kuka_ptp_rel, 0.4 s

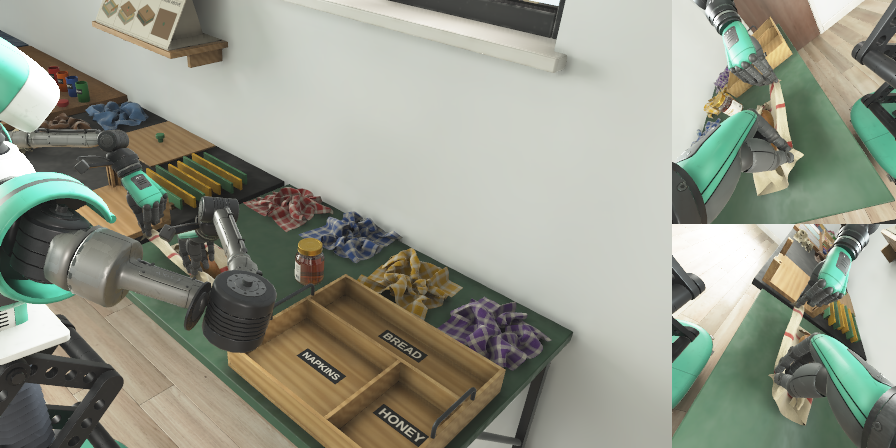R joints 72 60 -79 125 87 -54 -23, 375 -72 93, 1 0 -100, 13 99 0, 0, tips 18 46 124, 22 58 125, 5 48 126, -13 47 122, -28 49 109. L joints 47 66 -50 124 92 -63 -37, 380 136 96, 0 -1 -100, -12 99 0, 0, tips 15 -42 126, 16 -55 127, 6 -45 63, -10 -43 56, -22 -42 51. Torso joints 237. Base. Camera -212 -1034 888, 62 58 -52, 70 -71 5

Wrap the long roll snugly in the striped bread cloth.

R: PTP_REL {A1 1.62, A2 -1.91, A3 1.87, A4 -4.24, A5 1.35, A6 -1.64, A7 1.16}
L: PTP_REL {A1 3.18, A2 -3.17, A3 0.95, A4 -4.73, A5 -0.15, A6 -2.75, A7 2.08}
